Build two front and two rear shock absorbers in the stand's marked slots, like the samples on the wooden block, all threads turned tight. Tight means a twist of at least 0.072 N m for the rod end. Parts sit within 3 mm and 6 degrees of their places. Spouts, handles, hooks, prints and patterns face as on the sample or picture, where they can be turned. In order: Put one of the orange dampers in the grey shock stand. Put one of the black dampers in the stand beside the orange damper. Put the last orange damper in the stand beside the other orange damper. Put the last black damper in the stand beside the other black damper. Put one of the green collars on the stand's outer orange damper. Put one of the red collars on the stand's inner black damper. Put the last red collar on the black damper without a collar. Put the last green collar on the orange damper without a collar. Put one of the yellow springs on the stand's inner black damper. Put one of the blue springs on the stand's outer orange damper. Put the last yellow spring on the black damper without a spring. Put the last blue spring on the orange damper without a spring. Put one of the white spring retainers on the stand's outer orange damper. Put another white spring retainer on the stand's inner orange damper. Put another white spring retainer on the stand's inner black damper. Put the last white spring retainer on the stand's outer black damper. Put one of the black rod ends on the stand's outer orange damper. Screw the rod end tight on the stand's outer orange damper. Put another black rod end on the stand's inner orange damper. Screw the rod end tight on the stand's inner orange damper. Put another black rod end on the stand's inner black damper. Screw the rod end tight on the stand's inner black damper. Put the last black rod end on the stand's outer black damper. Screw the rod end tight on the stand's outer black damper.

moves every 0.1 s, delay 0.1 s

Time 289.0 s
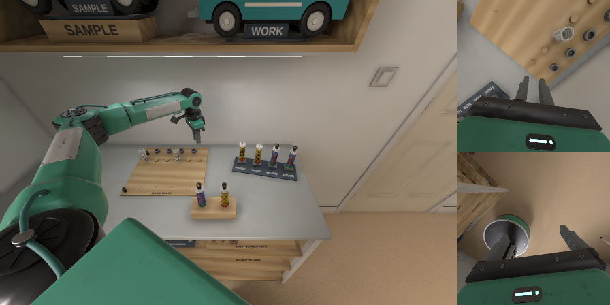C541 R638632251500600499586500449110e645581159 L455631419500600500434500575022e394569348 E531541

L439512508500457501500
L440511508500458500500
L440512507500458500500
L440513507500457500500e487499490
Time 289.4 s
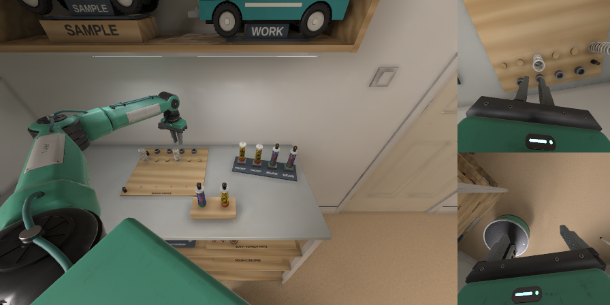C541 R638632252500600500586500449110e645582159 L429637423500600500403500523022e385569341 E531541

L441513508500457501500e491498492
L440513508500457501500e493500493
L442513508500459500500e496502496
L446512507501462500500
